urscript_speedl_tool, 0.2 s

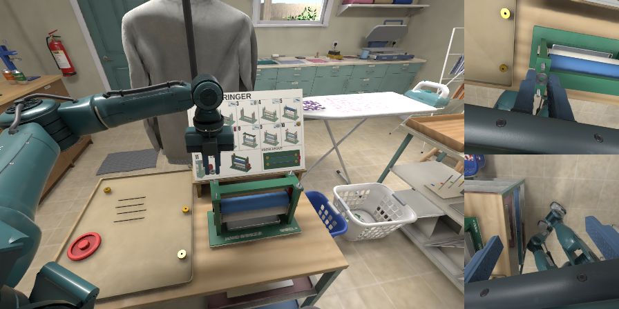R 391 220 90, 0 100 0, 42 0 -91, 110. L -54 331 380, -1 100 -1, 100 1 10, 17. Base. Head 21 36. Camera 574, 0 59 80, 100 0 0

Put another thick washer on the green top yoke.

speedl(in_tool([0.000, 0.000, 0.000, 0.00, 0.00, 0.00]), a=5) # right
rq_move(0) # right
speedl(in_tool([0.002, 0.011, -0.004, -0.02, 0.03, 0.04]), a=5) # left
rq_move(255) # left
set_base([0.000, 0.000, 0.00])
set_head([0.00, 0.00])
